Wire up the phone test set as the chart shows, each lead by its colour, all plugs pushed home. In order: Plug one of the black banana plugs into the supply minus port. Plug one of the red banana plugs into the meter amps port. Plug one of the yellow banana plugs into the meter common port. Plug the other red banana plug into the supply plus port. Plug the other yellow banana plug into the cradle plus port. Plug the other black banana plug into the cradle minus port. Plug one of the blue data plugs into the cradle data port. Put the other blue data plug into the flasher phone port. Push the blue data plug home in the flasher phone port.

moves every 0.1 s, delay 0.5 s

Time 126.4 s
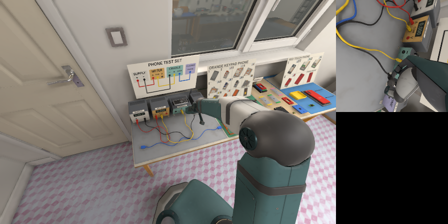C552 R548657362556573538418545535002t518533607i519556608m507545563e549549267 E546552

R473513509497484494500
R481515516498491497500
R489513515499496499500
R495507510
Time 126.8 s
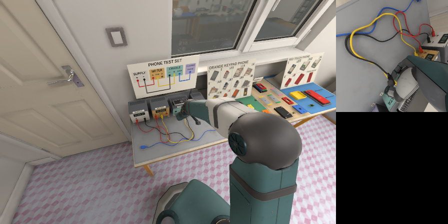C552 R534659357551569551419559501002t518533607i519556608m507545563e544548266 E546552

R498502504
Rt499503497i501493495
R500500500t499500498i501495497
hold
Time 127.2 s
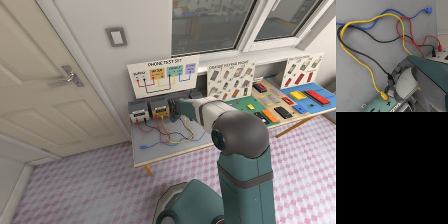C552 R524664362545568558426564481002t518533607i519556608m507545563e539554271 E546552

R499503503
R497507507500499500500t500501499
R496509510500498499500
R496507512
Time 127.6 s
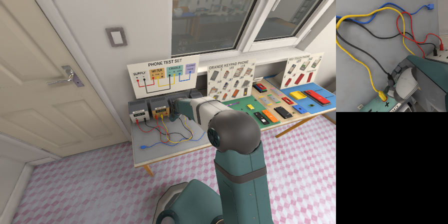C552 R523666364544568558426564481002t517533607i518556608m507545563e538556274 E546552

R496503511500499500500
R497501508
R498499506
R499500505
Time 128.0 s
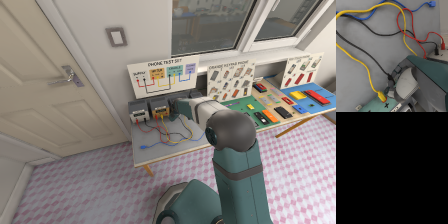C552 R523668366544568559426565480003t517532606i519555608m507545563e537558275 E546552

R499500505
R499500504
R499499503t499502499i501494497
Rt499503498i501494496
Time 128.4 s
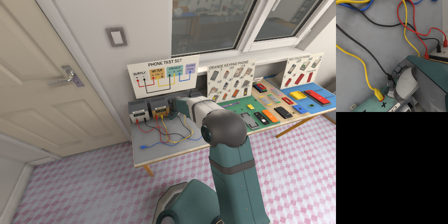C552 R521669370544568559427565479003t517532606i519555608m507545563e536562278 E546552

Rt499504498i502493496
Rt499505497i502492495
Rt499506497i502491495
Rt499510494i502487491
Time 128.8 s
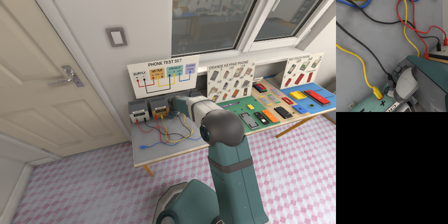C552 R521669372544568559427565479003t518532606i519555608m507545563e536563279 E546552

Rt499512493i502485490
R500500503t500515492i503482489
R500499506i504482488
R499498508
